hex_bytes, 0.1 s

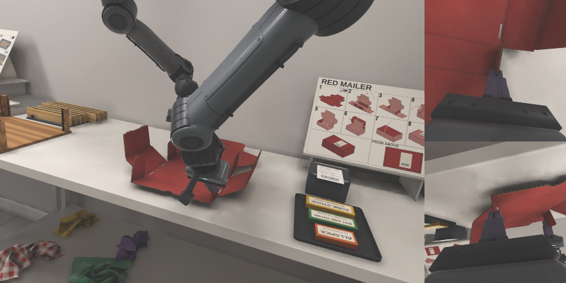R 43 337 666, 23 72 65, -95 0 32, 2. L -98 344 1001, -9 97 -23, -95 -1 32, 2. Base. Camera 398, 3 31 95, 99 -11 0

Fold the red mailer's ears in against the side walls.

7877FB8107FD997805FFF84280B7DE8027107FFFFC800800800
